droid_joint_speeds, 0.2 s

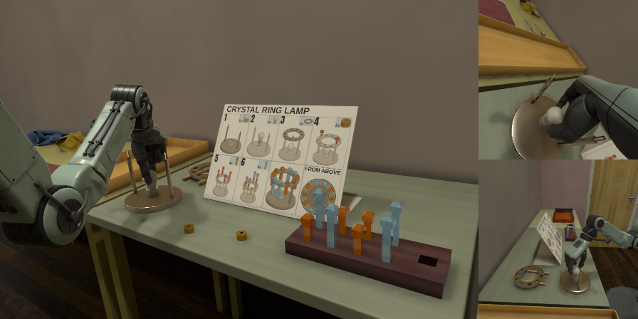R joints -38 17 105 8 -86 -12, 505 396 83, 0 0 -100, 61 79 0, 23, tips 19 27 149, 21 84 150, 8 54 84, -14 50 75. Torso joints 630. Base. Camera 155 -529 397, 56 77 -29, 79 -61 -9

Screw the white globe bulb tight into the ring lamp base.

[0.00, 0.00, 0.00, 0.00, 0.00, 0.00, 0.74, -0.011, -0.044, 0.004, 0.001, 0.042, 0.003, 0.000, 0.000, 0.000, 0.000, 0.000, 0.000, 0.000, 0.000, 0.000, 0.00]
